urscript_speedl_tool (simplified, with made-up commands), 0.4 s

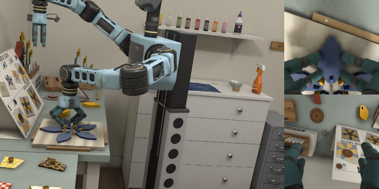R -464 203 1490, 0 100 0, 35 0 -94, 112, tips 19 -66 131, 19 66 131, -19 66 131, -19 -66 131. L -248 490 1209, -1 100 0, 90 1 44, 33, tips 19 24 109, 19 -25 110, -19 -24 109, -19 24 109. Base. Camera 1355, 3 26 97, 99 -12 0

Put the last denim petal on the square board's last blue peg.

right: speedl(in_tool([0.000, 0.000, 0.000, 0.00, 0.00, 0.00]), a=5)
right: rq_move(0)
right: set_thumb([0.000, 0.000, 0.000])
right: set_index([0.000, 0.000, 0.000])
right: set_middle([0.000, 0.000, 0.000])
right: set_ring([0.000, 0.000, 0.000])
left: speedl(in_tool([0.004, 0.001, -0.048, 0.00, 0.00, -0.04]), a=5)
left: rq_move(158)
left: set_thumb([0.000, 0.009, 0.007])
left: set_index([0.000, -0.010, 0.009])
left: set_middle([0.000, -0.011, 0.009])
left: set_ring([0.000, 0.010, 0.008])
set_base([0.000, 0.000, 0.000])
